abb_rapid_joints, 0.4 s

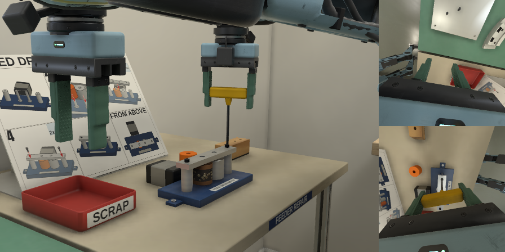R joints 131 21 -101 98 106 -83 151, 471 -57 170, 1 0 -100, -97 -23 -1, 79. L joints 132 72 -99 111 -81 96 -55, 438 390 181, 1 0 -100, 100 -6 1, 50. Torso joints 436. Base. Camera 55 748 289, 53 -83 -19, -84 -54 0
T_ROB_R: MoveAbsJ [131.4,21.1,-101.2,98.3,105.8,-83.2,151.5], vmax, fine, tool0;
T_ROB_R: g_MoveTo 79.3;
T_ROB_L: MoveAbsJ [132.1,71.8,-98.6,110.6,-81.5,96.1,-54.7], vmax, fine, tool0;
T_ROB_L: g_MoveTo 50.4;
Set_torso [436.2];
Set_base [0.0,0.0,0.0];

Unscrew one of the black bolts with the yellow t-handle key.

T_ROB_R: MoveAbsJ [131.0,21.1,-101.4,98.3,105.6,-82.9,151.5], vmax, fine, tool0;
T_ROB_R: g_MoveTo 69.3;
